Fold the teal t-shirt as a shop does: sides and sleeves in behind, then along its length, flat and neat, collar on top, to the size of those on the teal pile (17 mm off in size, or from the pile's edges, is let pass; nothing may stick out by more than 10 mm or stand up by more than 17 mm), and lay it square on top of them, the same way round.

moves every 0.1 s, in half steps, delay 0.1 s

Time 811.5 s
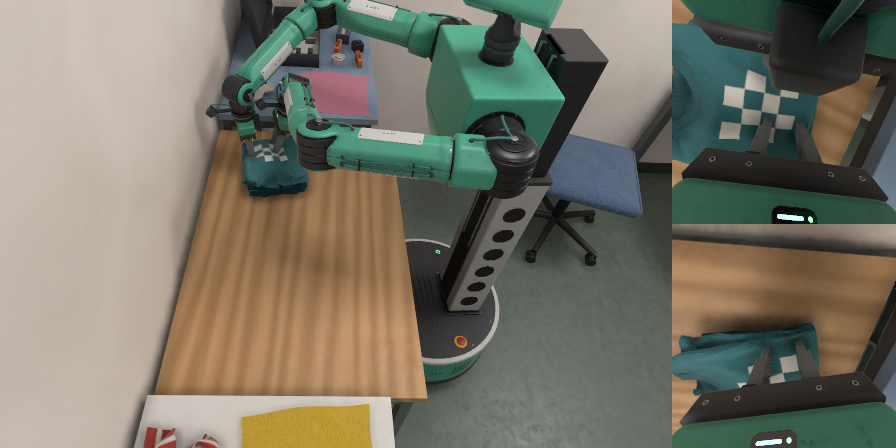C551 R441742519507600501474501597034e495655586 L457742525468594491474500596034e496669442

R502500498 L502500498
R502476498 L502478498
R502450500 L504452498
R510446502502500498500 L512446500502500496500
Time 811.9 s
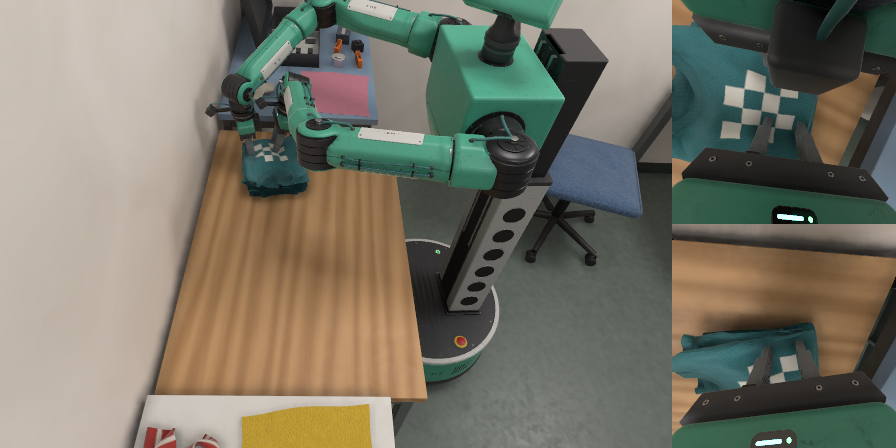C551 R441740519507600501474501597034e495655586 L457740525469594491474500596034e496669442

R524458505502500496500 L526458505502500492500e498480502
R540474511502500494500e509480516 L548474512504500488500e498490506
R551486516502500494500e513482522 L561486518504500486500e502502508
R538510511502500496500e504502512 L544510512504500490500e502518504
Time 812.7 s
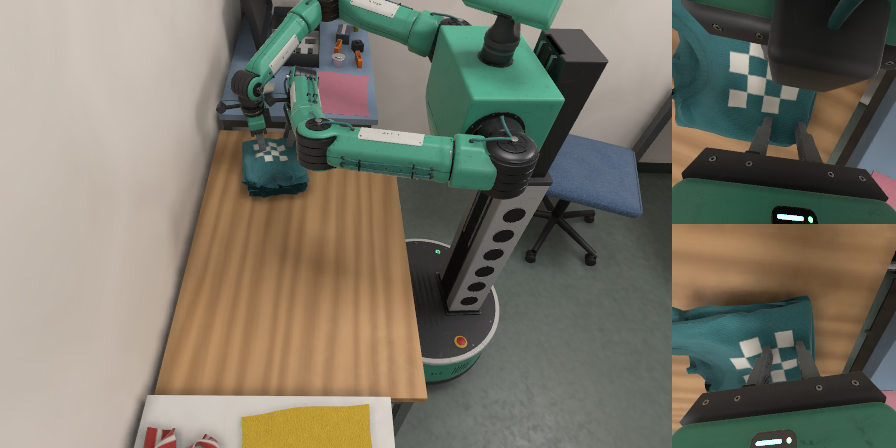C551 R450740522512599503474500597035e497652591 L467740528478597494474500596034e496668442

R502518500 L504518498
R502508500
R502504500 L500502498500500498500
R502484500 L500482498
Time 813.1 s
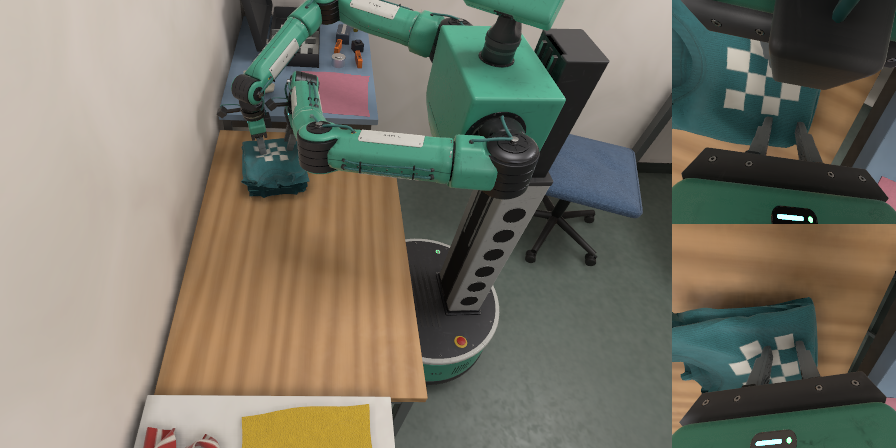C551 R450742522511599502474501597035e497654590 L468743528478597494474500597034e497671442

R502460500 L500458498
R500444498500500502500 L504442496500500498500
R498440492500500506503 L508442494502500496504e496470490
R491446480498500510500 L516448487502500492500e495474484
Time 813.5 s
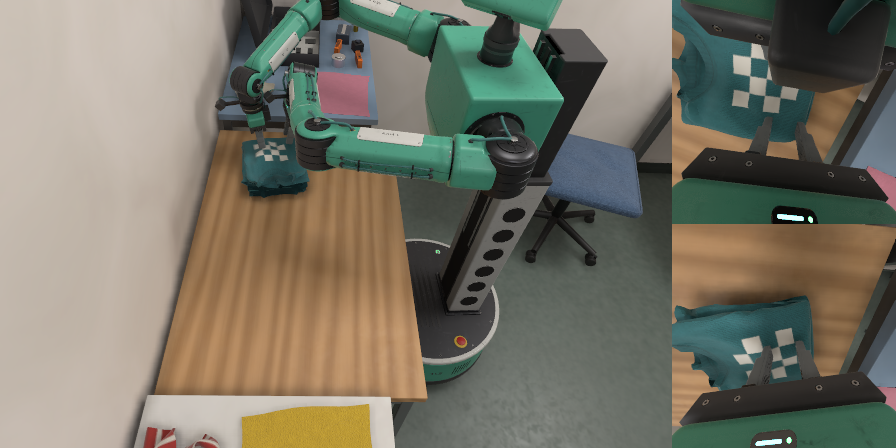C551 R450735522511599502474501597035e498651591 L468735528480598494474500597034e496668442

R483452469496500512503 L519452479504500488500e495482472
R474456457496500512500 L527456471504500486500e493488464
R472462453498500512500 L529462467504500488500
R485478469 L521478477
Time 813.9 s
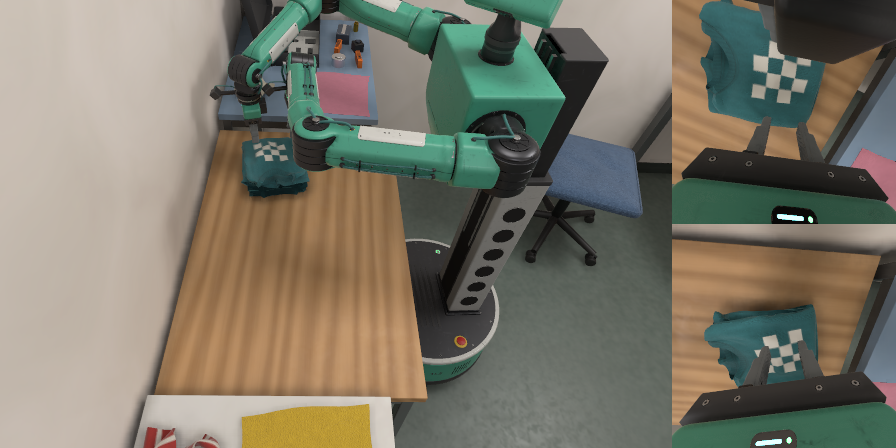C551 R446725516502600500474500597040e497646589 L472725524487599497474500597038e495662436

R494484486498500504500 L510486492
hold
hold
L500500498500500498500
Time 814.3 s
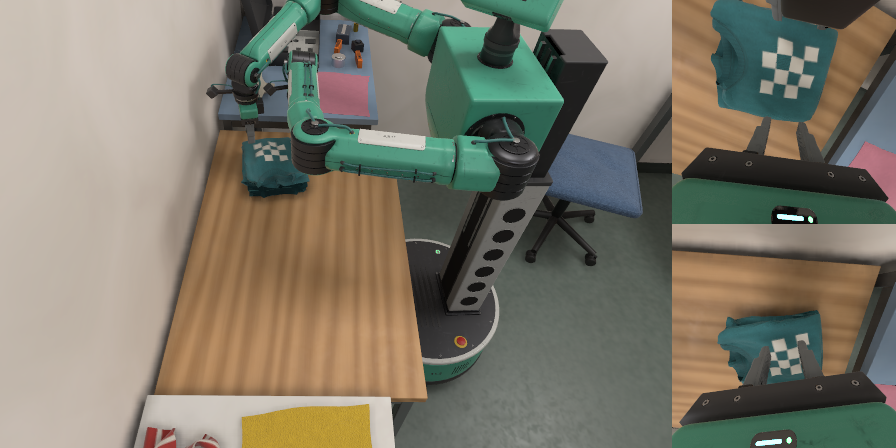C551 R444723513500600499474501597040e496645587 L474723522489599497474500597038e494662433

hold
hold
R504498498
hold
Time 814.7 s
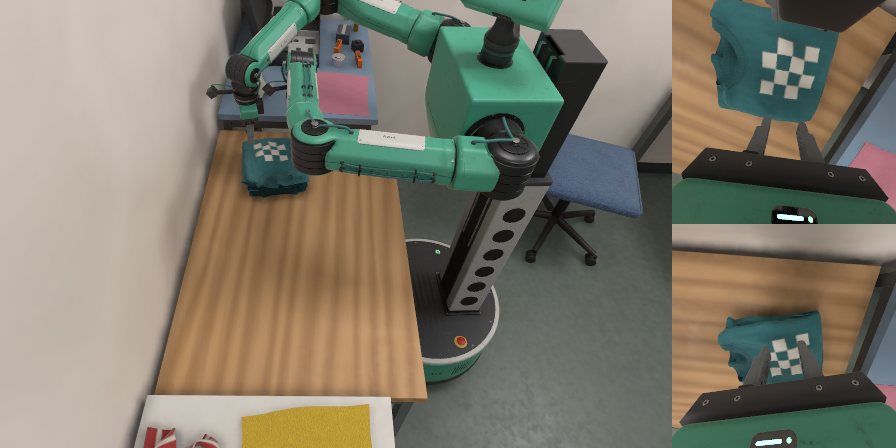C551 R444723513500600499474501597040e496645587 L473723522490599497474500597038e494662433

hold
hold
R499498484500500502500 L511498484
R495498468500500504500 L521500469
R492500448500500504500e480496455 L530502453502500498500
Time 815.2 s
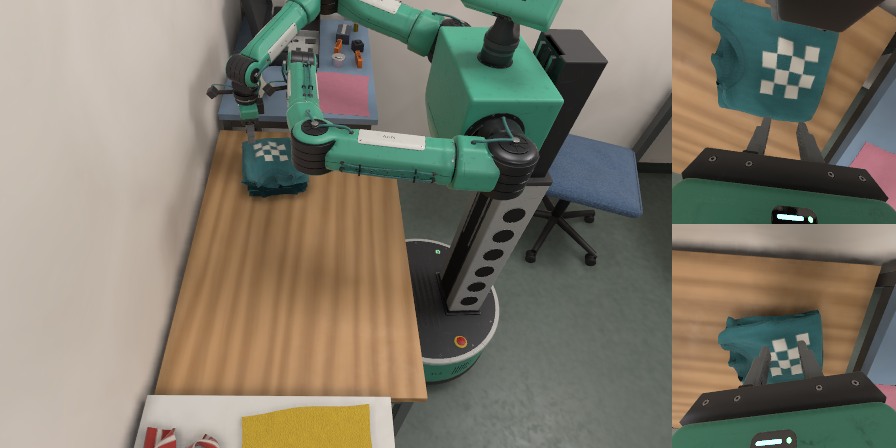C551 R444723512500600499474501597040e496645586 L474723521490599497474500597038e494662432

R490502440498500506497e480498453 L534504445502500496500
R486506438498500508500 L538506443
R486512442498500508500 L538512447500500496497
R486512448498500508500 L534514455500500494497
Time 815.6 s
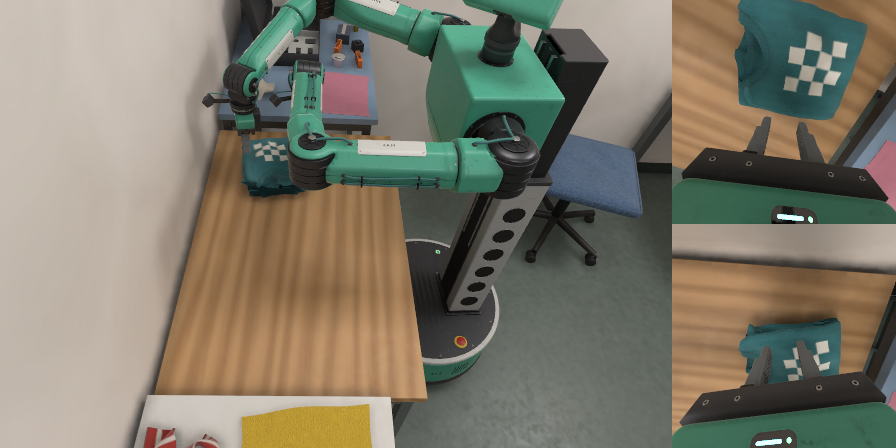C551 R441724501496600499474500597037e492645578 L480724511492600498474500597038e493663420

R488516454498500508500 L531516461
R489518462496500510500 L525518469502500496500
R491522470496500510497 L521522475502500496500
R491526482498500506497 L516526485500500496500
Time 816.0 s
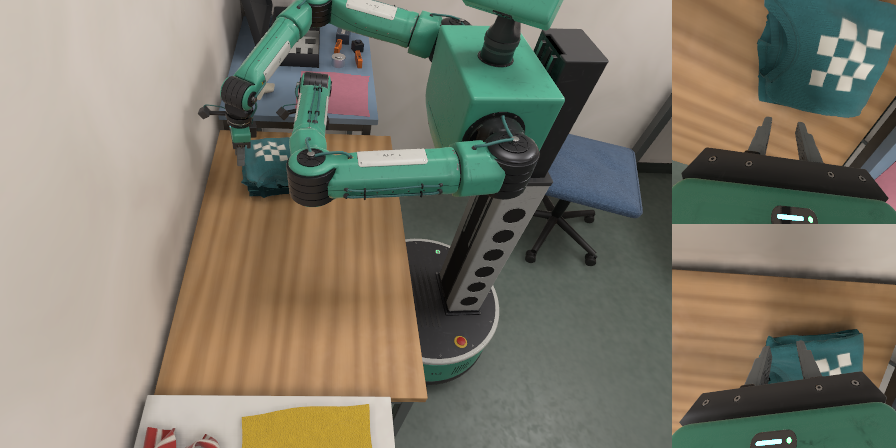C551 R438728491490599497474500597037e490647570 L486728503495600499474500597035e494666412

R492534488500500504500 L512532496
R492544494 L508544500
R494552498 L508552502
R498552500 L504552500e504528500
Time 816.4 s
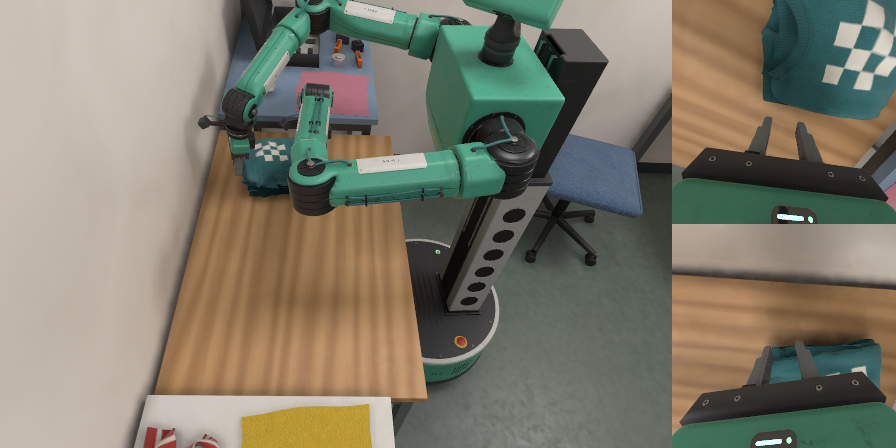C551 R436735488487599496474500597034e488651567 L489735501496600499474500597035e494670410

R500546500 L504546500502500500500e502520504
R502536500 L502536500e502516502
R502526500 L502526500e502516504
R502510498 Le502512502
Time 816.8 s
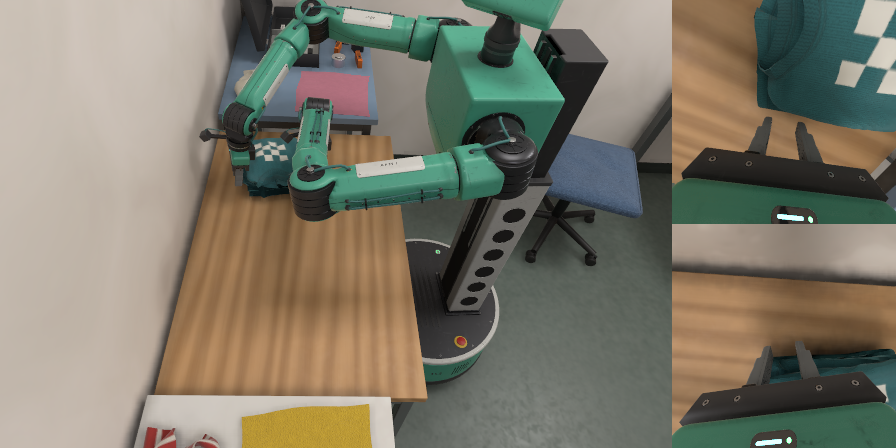C551 R435746489487599497474500597034e488658565 L489746501496600499474500597035e495675411

L502502498
hold
hold
hold
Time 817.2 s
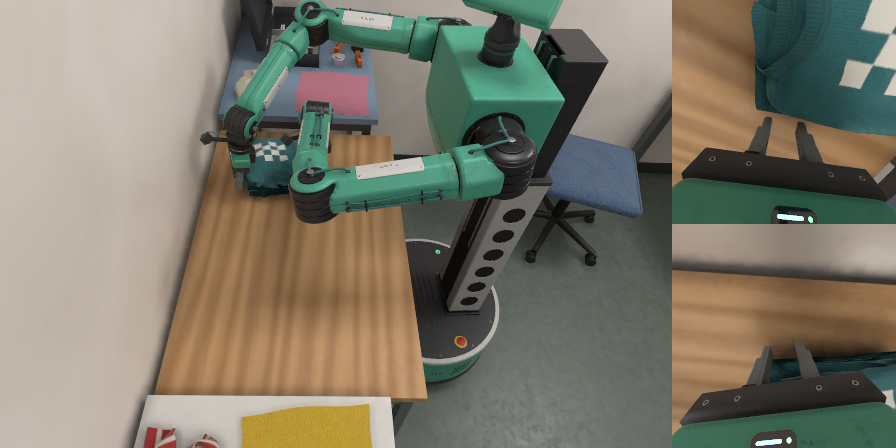C551 R435747488487599496474500597034e488658565 L489747501496600499474500597035e495676411

hold
R502498502
hold
R502498502
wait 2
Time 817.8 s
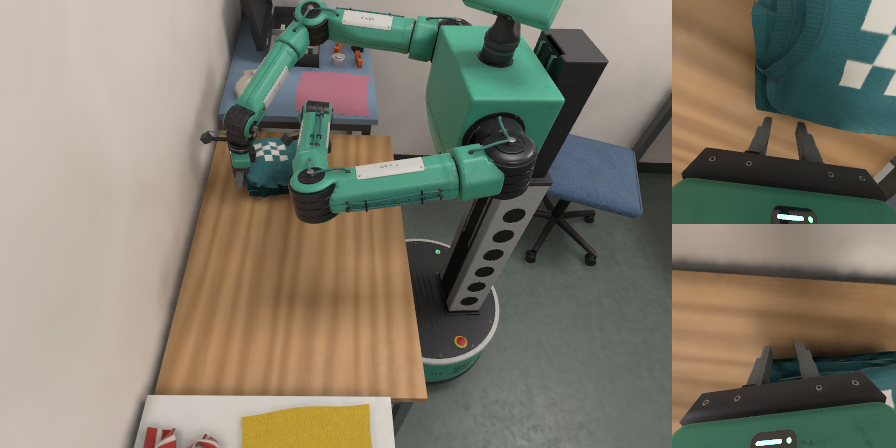C551 R435747489487599496474500597034e488658565 L489747501496600499474500597035e495676411

hold
R506496500 L498498498
R512496502 L496498498
R514496504 L494496498
R512496504 L496496498
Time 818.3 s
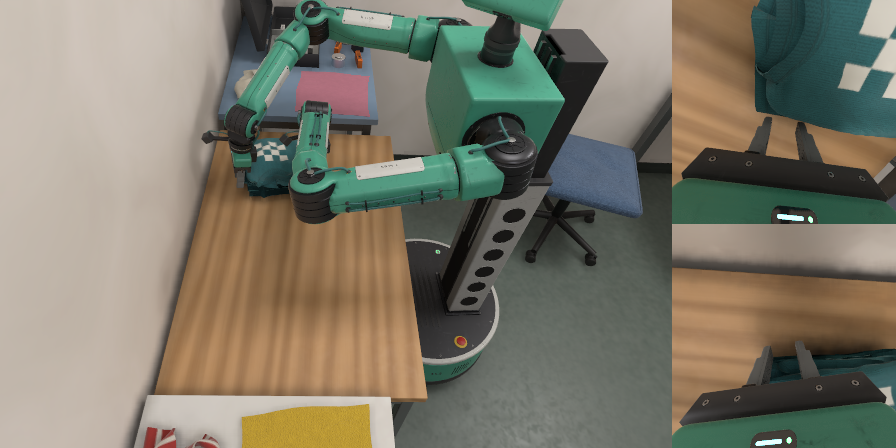C551 R437747489487599496474500597034e488658566 L488747501496600499474500597035e495676411

R510494502 L496494498
R508492500 L498494498
R506488500 L498490498
R506486502 L500490498
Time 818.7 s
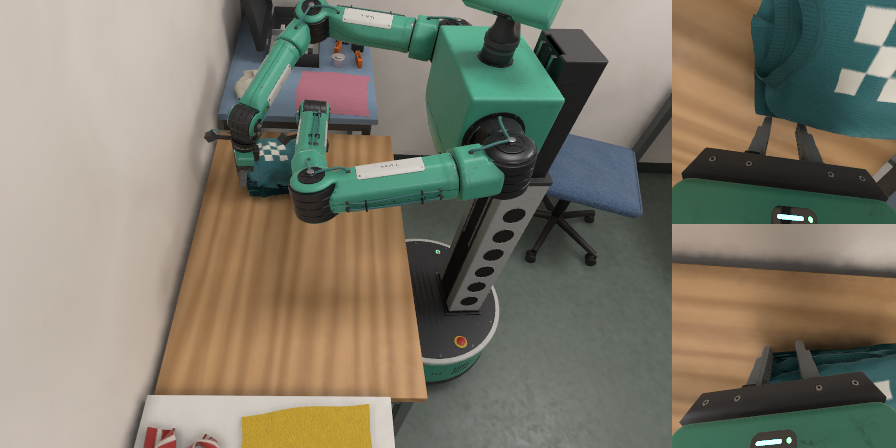C551 R438746490486599496474500597034e488657567 L487746501496600499474500597035e495676411

R506490502 L500490498
R508494500 L498494498
R510496500 L496496498
R510496502 L496498496
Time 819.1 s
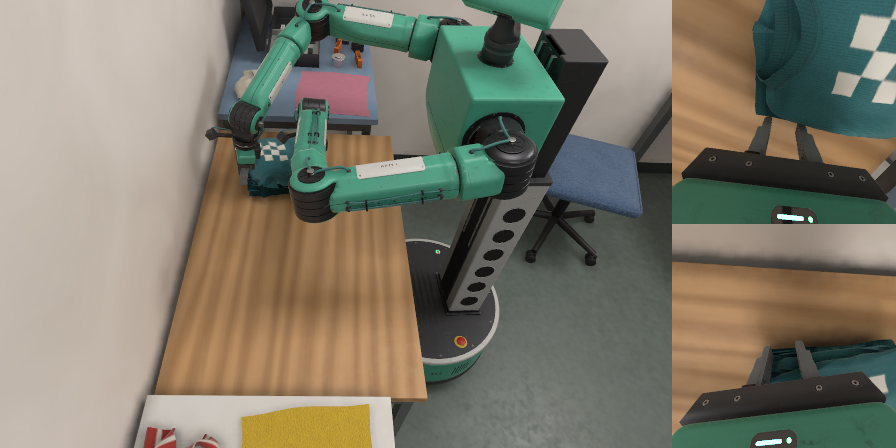C551 R439744490487599496474500597034e489656568 L486745500496600499474500597035e495675410

R512496502 L494498496
R512496502 L494498498
R514498502 L492498498
R514498504 L492498496
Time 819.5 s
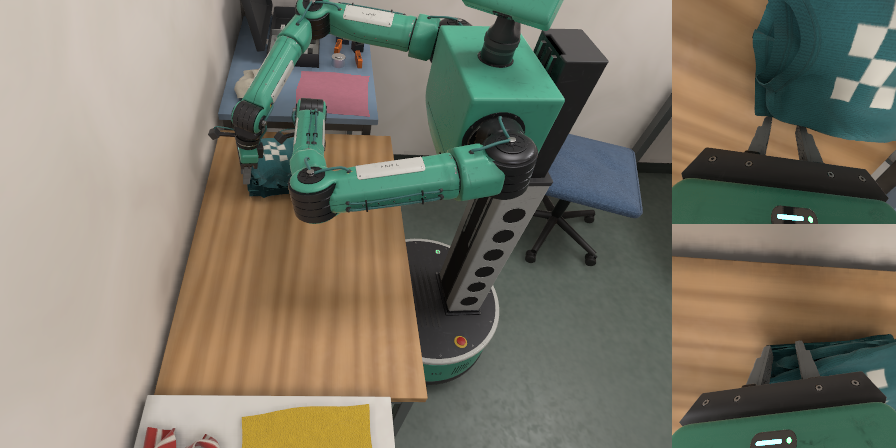C551 R441744490486599496474500597034e489655569 L485745500497600499474500597035e495675410

hold
hold
hold
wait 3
R488498494 L514496504
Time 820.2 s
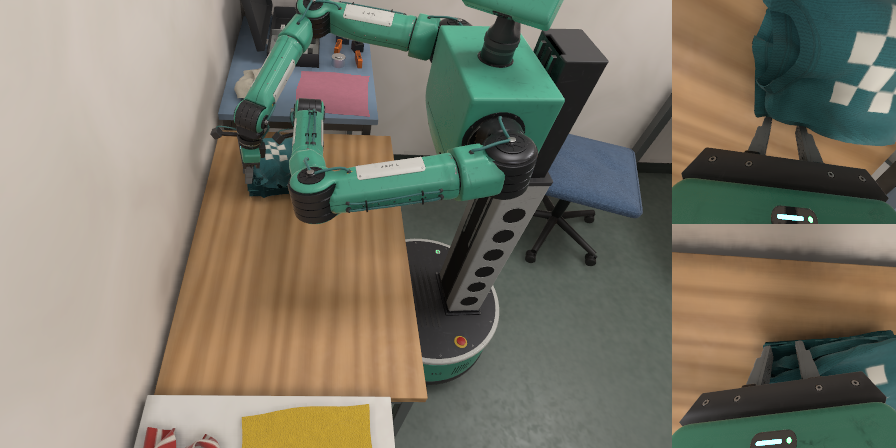C551 R442744491487599496474500597034e489655570 L484745500496600499474500597035e495675410

R474494491 L526492505
R474482493 L524482505
R484470495500500500503 L516470503
R492460496e500480494 L512462502
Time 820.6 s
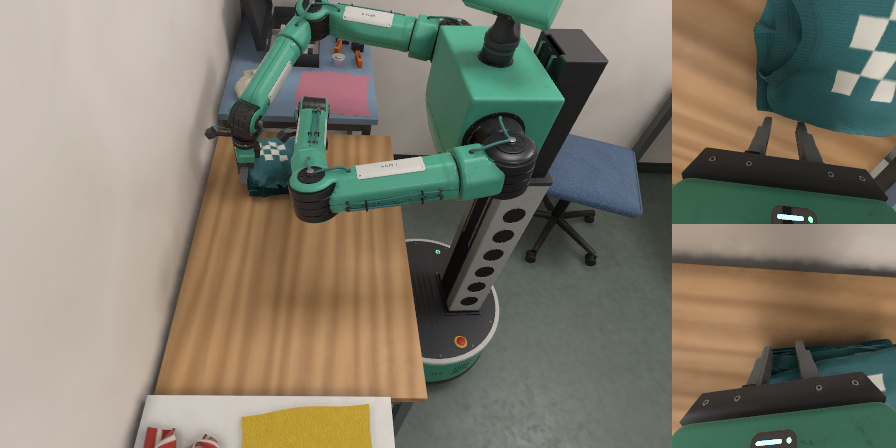C551 R438743490487599496474500597034e489656568 L487743501496600499474500597035e495675410

R498458494500500500504 L510460498500500500505
R502462492502500498500 L506462494500500502500
R506468490504500496504 L504468492502500504505
R512470486506500496500 L502472488502500504500e499480484
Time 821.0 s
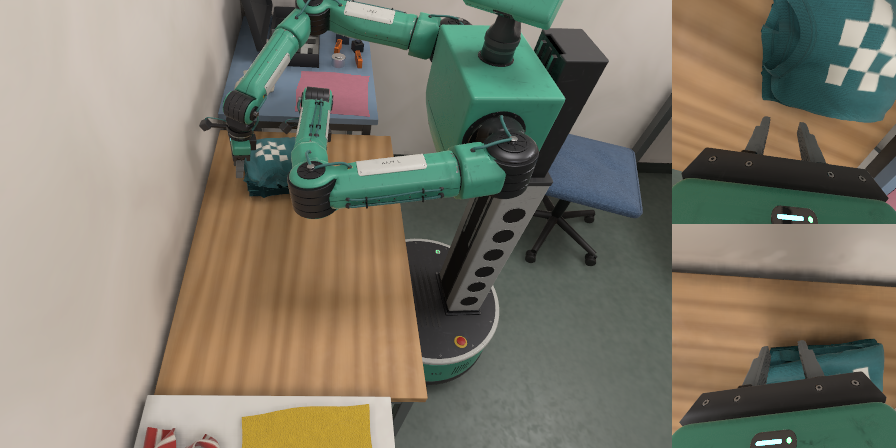C551 R437735489487599497474500597041e489651567 L489735501496600499474499597040e495670409

R515470481506500496505 L499472482502500504505
R521472477506500496500 L497472476502500506500
R525474477506500496505 L497474474502500506505
R529476473504500496500 L495478470502500504500
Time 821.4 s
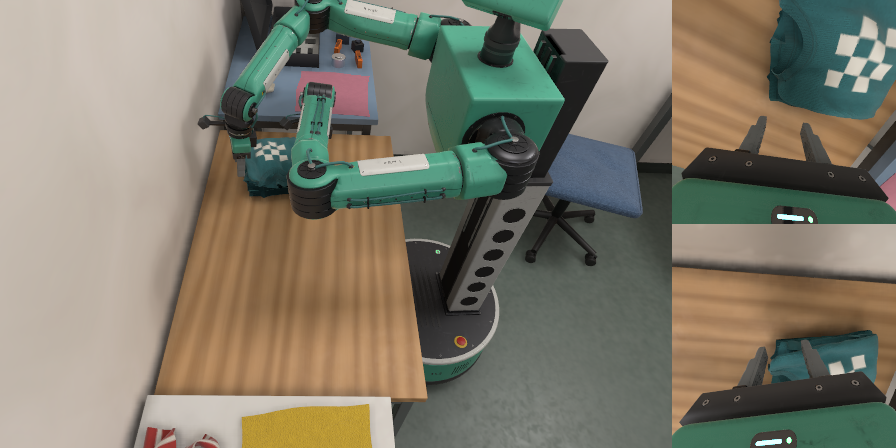C551 R440730485491600501474497597050e488648563 L488730497492600501474497597050e495666405

R535478471504500496505 L493480466502500504504
R539480467506500496500 L491482462504500504500
R539484467506500496500 L491484462504500504500
R527490477 L493490474
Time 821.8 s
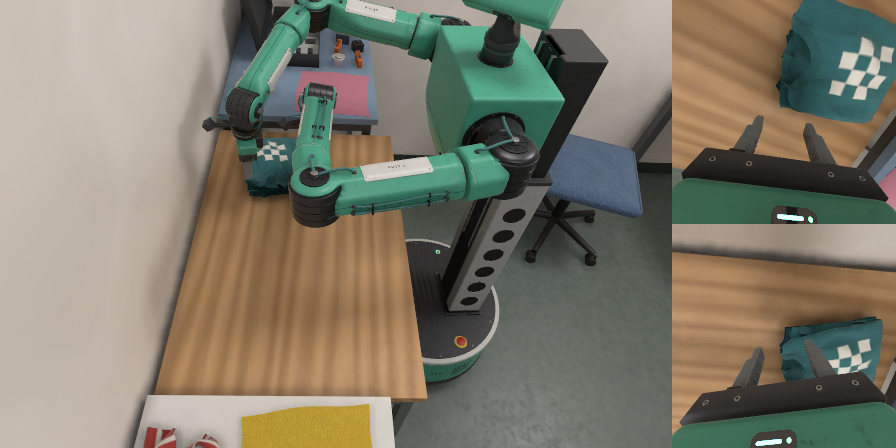C551 R445726481493600504474495596060e488645559 L487726492490599503474495597059e496664397

hold
L502498502
hold
hold
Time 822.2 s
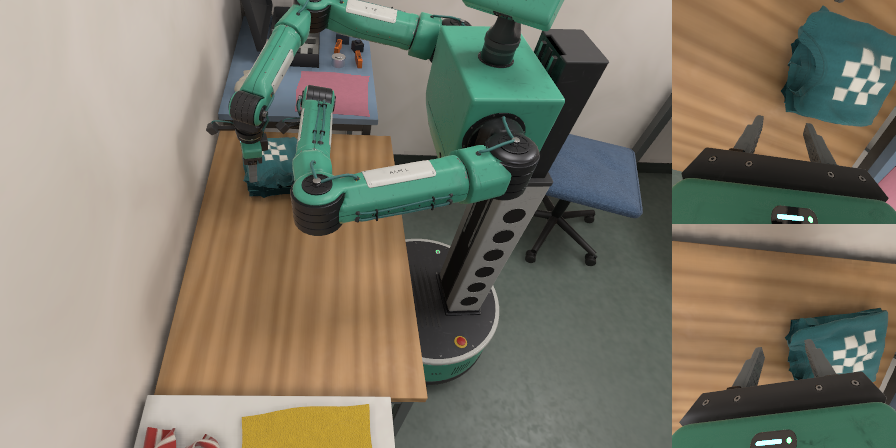C551 R449724477495600506474493596060e488644556 L485725487488599504474493596059e497664393

hold
hold
L502498502
R502498500
